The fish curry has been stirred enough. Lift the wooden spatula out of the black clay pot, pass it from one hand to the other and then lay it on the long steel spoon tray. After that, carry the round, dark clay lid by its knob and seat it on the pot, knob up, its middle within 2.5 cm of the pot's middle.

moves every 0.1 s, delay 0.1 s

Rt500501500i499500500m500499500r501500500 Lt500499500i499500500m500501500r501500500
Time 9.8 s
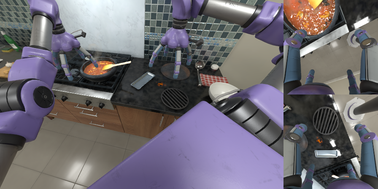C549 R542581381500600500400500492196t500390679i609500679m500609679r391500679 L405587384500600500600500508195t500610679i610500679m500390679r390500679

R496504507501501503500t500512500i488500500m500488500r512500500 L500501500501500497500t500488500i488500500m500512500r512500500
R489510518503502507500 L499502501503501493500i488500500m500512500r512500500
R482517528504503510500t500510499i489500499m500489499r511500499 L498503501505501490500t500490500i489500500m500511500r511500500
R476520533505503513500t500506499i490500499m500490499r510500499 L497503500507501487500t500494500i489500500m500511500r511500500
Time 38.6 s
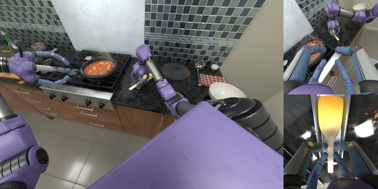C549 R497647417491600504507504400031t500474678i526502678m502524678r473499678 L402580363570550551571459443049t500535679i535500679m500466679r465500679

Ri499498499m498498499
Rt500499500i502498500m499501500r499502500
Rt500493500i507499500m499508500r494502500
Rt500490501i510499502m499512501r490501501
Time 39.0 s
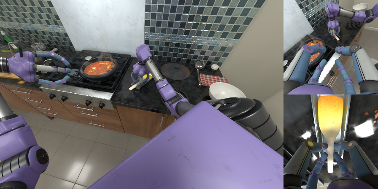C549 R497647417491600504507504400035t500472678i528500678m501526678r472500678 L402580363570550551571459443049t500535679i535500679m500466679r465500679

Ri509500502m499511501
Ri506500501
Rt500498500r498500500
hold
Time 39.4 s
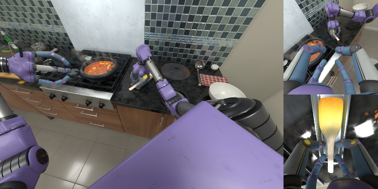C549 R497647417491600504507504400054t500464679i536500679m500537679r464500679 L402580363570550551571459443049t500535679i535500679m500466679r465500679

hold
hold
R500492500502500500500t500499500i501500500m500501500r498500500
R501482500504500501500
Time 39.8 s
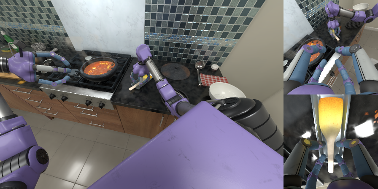C549 R497646417491600505507505400055t500463679i537500679m500537679r463500679 L402580363570550551571459443049t500535679i535500679m500466679r465500679

R501471499506500502500t500499500
R504465501507500503500
R517466508506501503500
R534473517504503502500
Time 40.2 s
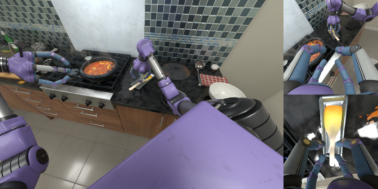C548 R500633418488598514506515401056t500462679i538500679m500538679r462500679 L402580363570550551571459443049t500535679i535500679m500466679r465500679

R545484523501504502500
R548493525499504501500
R550497526498504501500
R550497526499504501500
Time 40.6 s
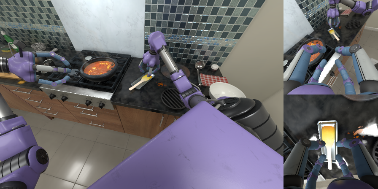C549 R520628429487598514500515401056t500462679i538500679m500538679r462500679 L402580363570550551571459443049t500535679i535500679m500466679r465500679

R550497526499504500500
R550498525499504500500
R550499525499504501500
R550499525500504501500
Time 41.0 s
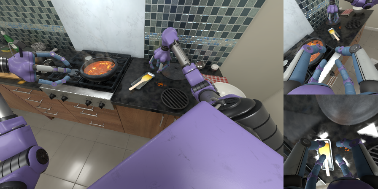C549 R541627439487598513494512401056t500462679i538500679m500538679r462500679 L402580363570550551571459443049t500535679i535500679m500466679r465500679

R550500526502504501500
R549502526503504501500
R550504525503505501500
R549504525503505501500
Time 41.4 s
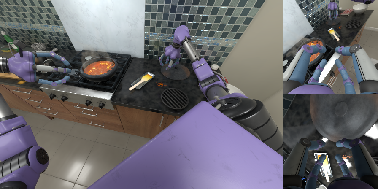C549 R562628450486598515488514402056t500462679i538500679m500538679r462500679 L402580363570550551571459443049t500535679i535500679m500466679r465500679

R549504525503504501500
R547504524503504500500
R541504521503504500500
R532503517503503500500
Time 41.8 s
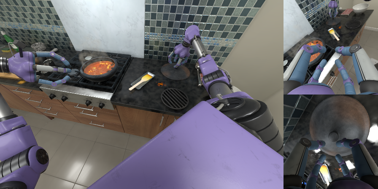C549 R582629460485597519482516403056t500462679i538500679m500538679r462500679 L402580363570550551571459443049t500535679i535500679m500466679r465500679

R518502509
R505501503
hold
hold
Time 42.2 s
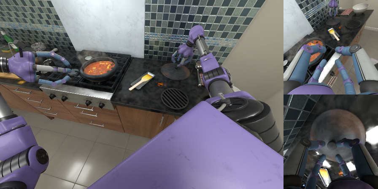C549 R587630463485597521481518403056t500462679i538500679m500538679r462500679 L402580363570550551571459443049t500535679i535500679m500466679r465500679

hold
hold
R499510501
R498519501
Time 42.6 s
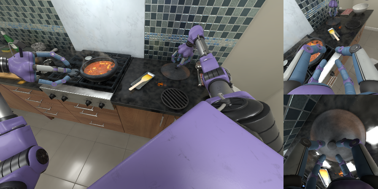C548 R587631463486597521481518404056t500462679i538500679m500538679r462500679 L402580363570550551571459443049t500535679i535500679m500466679r465500679

R497524501
R498521501
R499518501
R500514501
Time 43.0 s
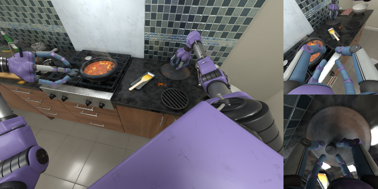C549 R586640463485597521481518403056t500462679i538500679m500538679r462500679 L402580363570550551571459443049t500535679i535500679m500466679r465500679

hold
R499502500
Rm500501500
hold
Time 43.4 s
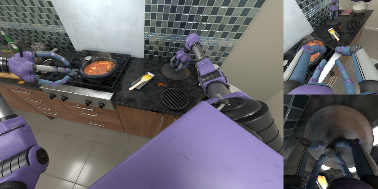C549 R586642463486597521481518404056t500462679i538500679m500538679r462500679 L402580363570550551571459443049t500535679i535500679m500466679r465500679

Rt500505500i495500500m500495500r505500500
hold
Rt500505500i495500500m500495500r505500500
Rt500505500i495500500m500494500r505500500
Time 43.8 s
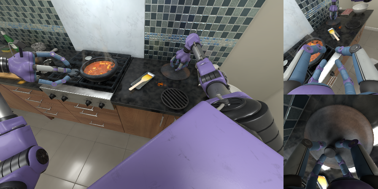C549 R586642463485597521481518404047t500467679i533500679m500533679r466500679 L402580363570550551571459443049t500535679i535500679m500466679r465500679

Rt500505500i495500500m500495500r505500500
Rt500505500i494500500m500494500r505500500
Rt500500499i494500500m500494500r506500500
Ri494500500m500494500r501500500
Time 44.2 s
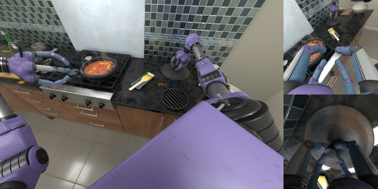C549 R586642464485597521481518404038t500471679i528500679m500528680r470500680 L402580363570550551571459443049t500535679i535500679m500466679r465500679

Rt500504499i496500498m500495498r505500498
Rt500511496i489500494m500489494r513501494
Rt500516493i481500489m500482489r521501489
Rr520500490
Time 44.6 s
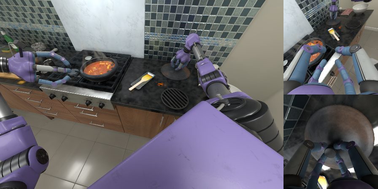C549 R586642463485597521481518404034t500473678i526501679m501526679r472501679 L402580363570550551571459443049t500535679i535500679m500466679r465500679

Rt500510495i486499492m499485492r516499492
Rt500510496i486498493
hold
hold
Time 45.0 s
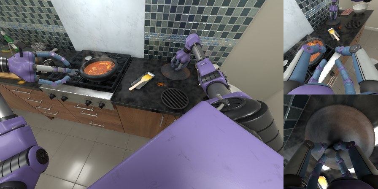C549 R585642464485597521481518404033t500473678i525501678m501526678r472501678 L402580363570550551571459443049t500535679i535500679m500466679r465500679

hold
hold
R501498500
R501497500
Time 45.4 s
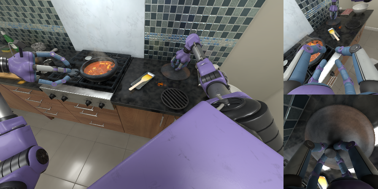C549 R586642464485597522481519404033t500473678i525501678m501526678r472501678 L402580363570550551571459443049t500535679i535500679m500466679r465500679

hold
Rt500511495i484498492m497484492r517498492
Rt500513494i482498491m497482491r519498491
R499496499t500515493i479498489m497479489r521498489
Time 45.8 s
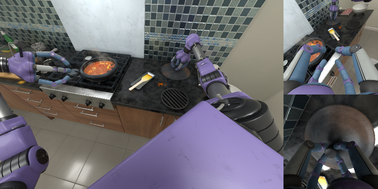C549 R586642464485597521481519404033t500473678i525500678m501526678r472501678 L402580363570550551571459443049t500535679i535500679m500466679r465500679

R498491499
R496484498i480498489r522497489
R491476498
R484468497
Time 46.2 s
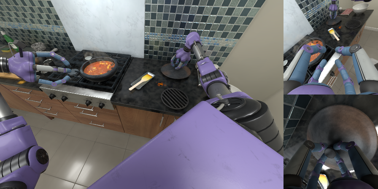C549 R584637463485597521481518404031t500473679i524501677m500524677r472500679 L402580363570550551571459443049t500535679i535500679m500466679r465500679

R472467495t500515492i482498491m498483491r522498488
R461470493500499501500
R453476492
R451478492500499501500
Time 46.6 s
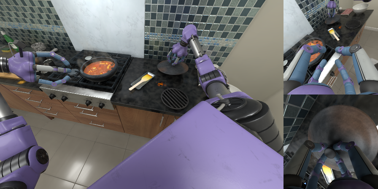C549 R569626461485596522481519404031t500473679i523501677m500523677r472500679 L402580363570550551571459443049t500535679i535500679m500466679r465500679

R450479491
R450479491500499501500i484497491r523498488
R450479492
R450479492500498501500
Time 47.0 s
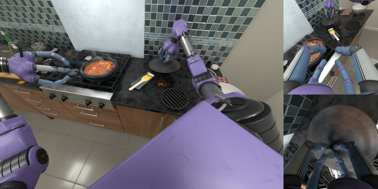C549 R548618457484596522482519404031t500473679i523500677m500523677r472500679 L402580363570550551571459443049t500535679i535500679m500466679r465500679

R450479492
R451479491
R451479492500499500500
R451479492501499500500t500516492i484496492m498484492r523497487
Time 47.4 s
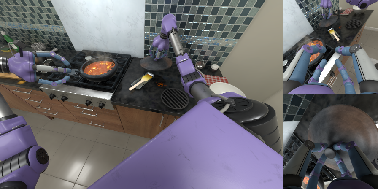C549 R527610454483596522484520403031t500473679i523500677m500523677r472500679 L402580363570550551571459443049t500535679i535500679m500466679r465500679

R450479492501499501500
R450479491
R450480491500499501500
R450481491
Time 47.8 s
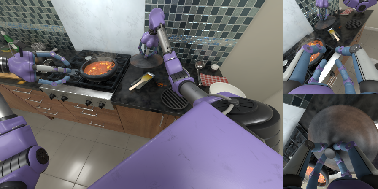C549 R506602450482596523485521403031t500473679i523500677m500523677r472500679 L402580363570550551571459443049t500535679i535500679m500466679r465500679

R450484491500499500500
R449487492501499500500
R448491491501499501500
R448493491i485496493m498485493r524496487
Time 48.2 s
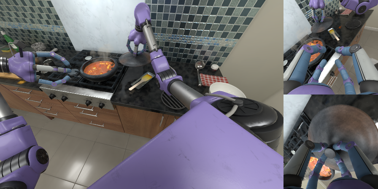C549 R484598447482595524486521403031t500473679i523500677m500523677r472500679 L402580363570550551571459443049t500535679i535500679m500466679r465500679

R448496491501499501500
R447498491
R448499491501499501500
R448499491
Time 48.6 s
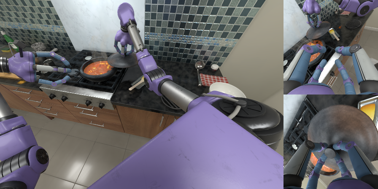C549 R461598443481595524487522403031t500473679i524500678m500523678r473500679 L402580363570550551571459443049t500535679i535500679m500466679r465500679

R448499491501499501500
R447499491501498501500i484496492m497486493
R448499490
R448499491
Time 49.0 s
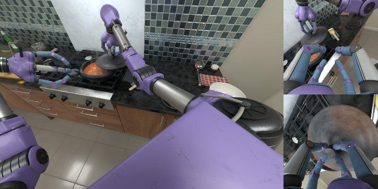C549 R439599440480595524489522403031t500473679i524500678m500523678r473500679 L402580363570550551571459443049t500535679i535500679m500466679r465500679

R448499491501499501500
R451499492
R458499493
R467498495502500501500
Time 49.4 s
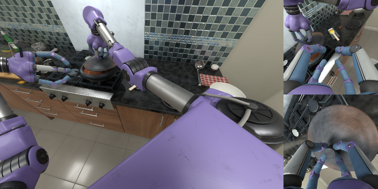C549 R419600436480595524490522403031t500473679i524500678m500523678r473500679 L402580363570550551571459443049t500535679i535500679m500466679r465500679

R481497497
Rt499517491i485496492m497487493r524495486
R501497501500500501500
hold
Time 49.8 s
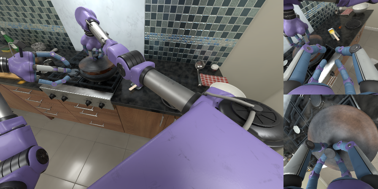C549 R414600435479594525490523403031t500473679i524500678m500523677r473500678 L402580363570550551571459443049t500535679i535500679m500466679r465500679

hold
hold
Rt499517491i486495493m496488494r523495487
R500497500
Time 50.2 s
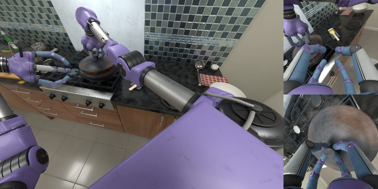C549 R414600435479594525490523403031t500473679i524500678m500523677r473500678 L402580363570550551571459443049t500535679i535500679m500466679r465500679

hold
R500497500
hold
hold
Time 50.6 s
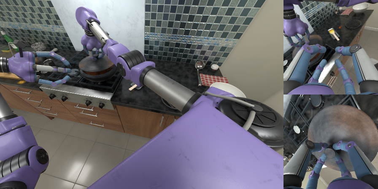C549 R414600436479594525490523403031t500473679i524500678m500523677r473500678 L402580363570550551571459443049t500535679i535500679m500466679r465500679

R499505500502500501500
R498512501503500501500
R498514500503500500500t499517490m497489495r524495486
R499507501
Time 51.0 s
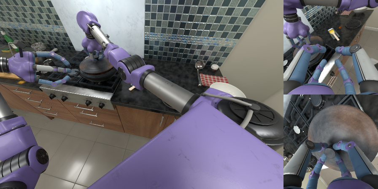C549 R413604436478593528489526404031t500473679i523500678m500523678r473500678 L402580363570550551571459443049t500535679i535500679m500466679r465500679

R500505500
R500505500
R500503499
hold
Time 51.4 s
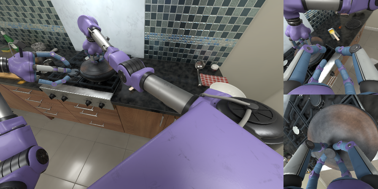C549 R413607436478593528489527404031t500473678i523500678m500524678r473500678 L402580363570550551571459443049t500535679i535500679m500466679r465500679

hold
hold
R500500500t499513493i490496495m497492496r518496490
Rt500504498i497499499m499497499r506498497
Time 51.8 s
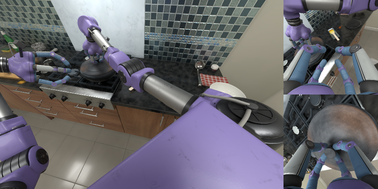C549 R413607436478593528489527404031t500473678i524500678m500523678r473500678 L402580363570550551571459443049t500535679i535500679m500466679r465500679

R500498500t500499500i501500500m500501500r499500500
Rt500497500i503500500m500503500r497500500
Rt500496500i505500500m500505500r496500500
Rt500489500i514499500m500514500r489500500
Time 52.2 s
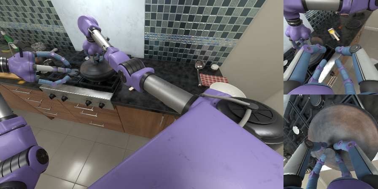C549 R413607436478593529489527404038t500470679i527501678m501527678r469500679 L402580363570550551571459443049t500535679i535500679m500466679r465500679

Rt500492500i515499500m499516500r492500500
Ri510500500m499515500
Ri504500501m499511501
Rm499508502
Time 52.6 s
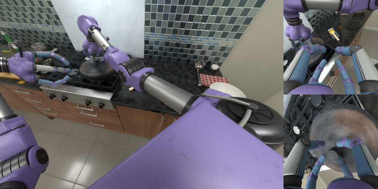C549 R413606436478593529489527404059t500462679i539500678m500540677r462500679 L402580363570550551571459443049t500535679i535500679m500466679r465500679

hold
hold
Rm500505503
R500502500m500504503
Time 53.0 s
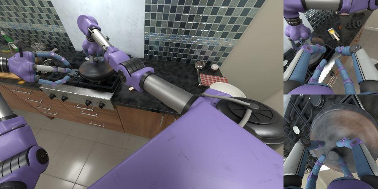C549 R413606436478593529489527404060t500462679i539500679m500541678r462500679 L402580363570550551571459443049t500535679i535500679m500466679r465500679

R501501500i500500501
Ri499500500m500503502
Rm501502502
R500502500
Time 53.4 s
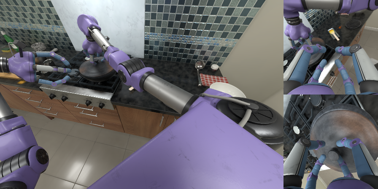C548 R413606436478593529489527404060t500462679i539500679m499541679r462500679 L402580363570550551571459443049t500535679i535500679m500466679r465500679

Rm501501502
hold
Rm501501501
hold
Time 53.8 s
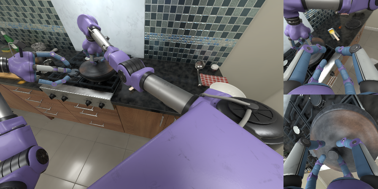C548 R413606436478593529489527404059t500462679i539500679m499540680r462500679 L402580363570550551571459443049t500535679i535500679m500466679r465500679

R501499500
R501492500m501501501
R504482499
R510472497501500501500m500498499
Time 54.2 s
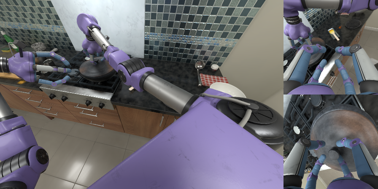C549 R413603436478593529489527404065t500462679i539500679m502546682r462500679 L402580363570550551571459443049t500535679i535500679m500466679r465500679

R519469497502500502500m499493497
R530476498502500502500m498491496
R537484499502500503500m498489495
R544486499503500503500m498488494
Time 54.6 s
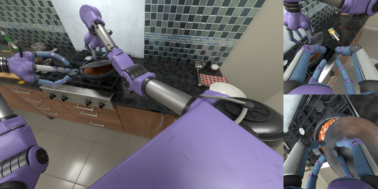C549 R424594435475591533488531406066t500462679i539500679m500547682r462500679 L402580363570550551571459443049t500535679i535500679m500466679r465500679

R552485500503500503500m500486494
R554484499503500504500m499486494
R553487499503500503500m499496499
R547490500503500502500m500503502
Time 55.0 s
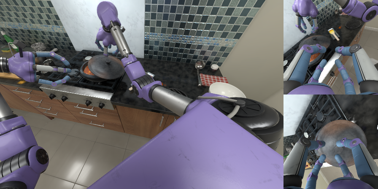C549 R446587435470587539486536408052t500462679i539500679m500533676r462500679 L402580363570550551571459443049t500535679i535500679m500466679r465500679

R540491500502500502500m500505503
R525495500
R511499501m500502501
R501501501499499500500
